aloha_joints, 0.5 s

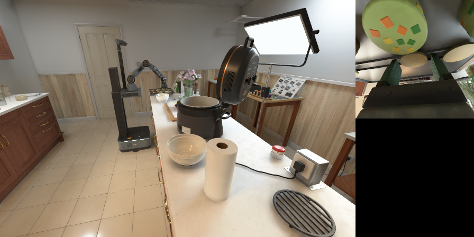R joints -1 41 98 -29 45 -65, 538 -54 23, 0 -35 -94, 100 -3 1, 69. Torso joints 568. Base. Camera 204 -2320 545, 21 89 -40, 97 -24 -1
[-0.022, 0.724, 1.716, -0.513, 0.782, -1.133, 0.74, 0.568, 0.000, 0.000, 0.000]

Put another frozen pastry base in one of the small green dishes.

[-0.023, 0.726, 1.714, -0.513, 0.782, -1.132, 0.46, 0.568, 0.000, 0.000, 0.000]
